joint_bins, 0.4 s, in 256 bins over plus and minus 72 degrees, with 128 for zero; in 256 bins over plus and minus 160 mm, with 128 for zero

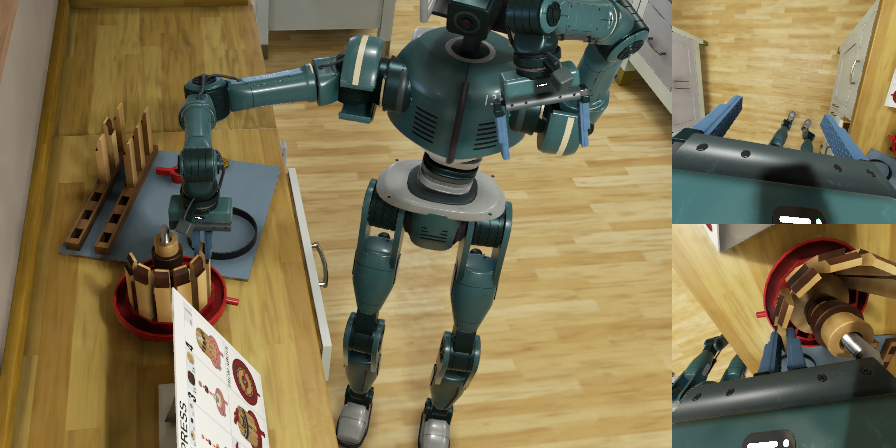R joints 77 68 -65 88 -95 102 6, 469 -435 1112, 0 0 -100, 21 -98 0, 9. L joints 153 3 -129 53 -46 111 -139, 458 126 1473, 18 29 -94, 20 -95 -26, 110. Torso joints 503. Base. Camera 1571 -54 2239, -74 -9 -67, -18 98 7

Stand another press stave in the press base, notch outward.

128 128 128 128 128 128 128 56 128 128 128 128 128 128 128 255 128 128 128 128
